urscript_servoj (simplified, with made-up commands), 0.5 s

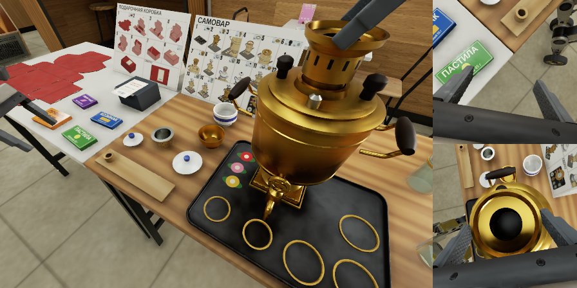R joints 113 57 -72 105 -63 91 -3, 411 -180 369, 24 44 -86, 87 -50 -1, 103. L joints 84 59 -88 43 -62 95 -106, 487 468 101, 0 -49 -87, -100 -1 0, 92. Torso joints 346. Base. Head 0 46. Camera 120 0 440, 69 0 -72, 0 -100 0
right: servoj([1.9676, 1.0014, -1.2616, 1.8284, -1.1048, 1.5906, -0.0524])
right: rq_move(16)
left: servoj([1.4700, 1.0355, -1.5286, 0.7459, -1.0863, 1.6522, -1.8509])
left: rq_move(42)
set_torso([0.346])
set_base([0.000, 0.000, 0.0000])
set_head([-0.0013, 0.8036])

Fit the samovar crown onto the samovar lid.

right: servoj([1.9411, 1.0201, -1.2673, 1.8597, -1.1189, 1.5643, -0.0553])
right: rq_move(50)
left: servoj([1.4700, 1.0347, -1.5287, 0.7450, -1.0865, 1.6522, -1.8511])
set_base([0.000, 0.000, -0.0002])
